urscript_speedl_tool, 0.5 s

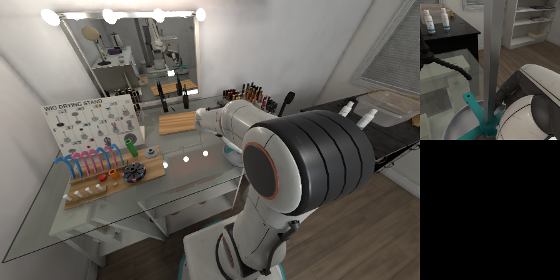R 169 529 535, 22 85 48, 91 0 -40, 27, tips 21 34 176, 21 102 178, 10 62 97, -14 59 84, -31 57 76. Base. Camera 632, 0 69 72, 100 0 0

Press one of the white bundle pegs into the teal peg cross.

speedl(in_tool([-0.018, 0.000, -0.038, 0.00, 0.00, 0.00]), a=5)
rq_move(202)
set_thumb([0.000, -0.002, 0.002])
set_index([0.000, -0.002, 0.000])
set_middle([-0.001, 0.000, 0.009])
set_ring([0.000, -0.001, 0.010])
set_little([0.001, -0.001, 0.006])
set_base([0.000, 0.000, 0.000])
